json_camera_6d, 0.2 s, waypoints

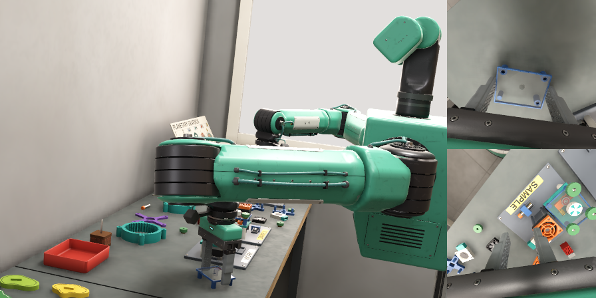R 112 124 1652, -11 98 15, -77 1 -64, 36. L -18 281 1264, -10 98 16, -54 -19 82, 75. Base. Camera 493, 10 -98 -15
{"right": {"position": [0.112, 0.124, 1.652], "rotation": [0.629, 0.184, -0.756, -0.770, 0.013, -0.638], "gripper": 0.036}, "left": {"position": [-0.018, 0.281, 1.264], "rotation": [-0.834, 0.000, -0.551, -0.542, -0.187, 0.820], "gripper": 0.075}, "base": [0.000, 0.000, 0.000]}

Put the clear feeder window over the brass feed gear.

{"right": {"position": [0.112, 0.124, 1.652], "rotation": [0.629, 0.184, -0.755, -0.770, 0.013, -0.638], "gripper": 0.036}, "left": {"position": [-0.017, 0.275, 1.264], "rotation": [-0.834, -0.001, -0.552, -0.542, -0.189, 0.819], "gripper": 0.071}, "base": [0.000, 0.000, 0.000]}
